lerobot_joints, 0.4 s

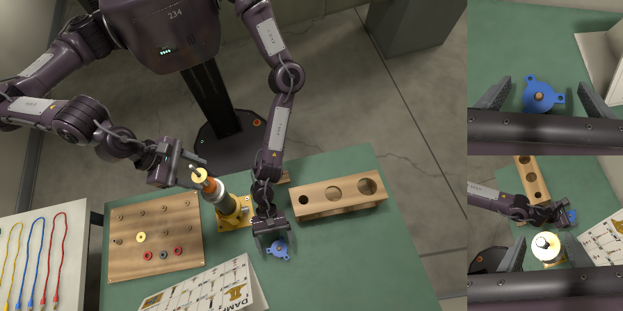R joints 107 41 -91 100 -62 18 -91, 544 -32 1146, 20 53 -82, 93 -36 0, 55. L joints 50 13 -82 47 -3 -29 -100, 722 80 767, 76 -7 -65, -10 -99 0, 96. Torso joints 767. Base. Camera 820 118 1745, -44 -8 -89, 25 94 -21
{"right_j1.pos": 106.5, "right_j2.pos": 40.8, "right_j3.pos": -90.8, "right_j4.pos": 99.6, "right_j5.pos": -61.8, "right_j6.pos": 17.6, "right_j7.pos": -91.1, "right_grip.pos": 50, "left_j1.pos": 50.3, "left_j2.pos": 13.3, "left_j3.pos": -81.8, "left_j4.pos": 46.6, "left_j5.pos": -3.3, "left_j6.pos": -29.1, "left_j7.pos": -100.0, "left_grip.pos": 88, "t1.pos": 766.5, "forward.pos": 0.0, "left.pos": 0.0, "turn_left.pos": 0.0}

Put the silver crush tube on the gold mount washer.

{"right_j1.pos": 108.2, "right_j2.pos": 44.6, "right_j3.pos": -92.0, "right_j4.pos": 102.3, "right_j5.pos": -61.7, "right_j6.pos": 19.2, "right_j7.pos": -91.7, "right_grip.pos": 50, "left_j1.pos": 50.4, "left_j2.pos": 13.5, "left_j3.pos": -81.8, "left_j4.pos": 47.0, "left_j5.pos": -3.3, "left_j6.pos": -29.4, "left_j7.pos": -100.0, "left_grip.pos": 88, "t1.pos": 765.9, "forward.pos": 0.0, "left.pos": 0.2, "turn_left.pos": 0.0}
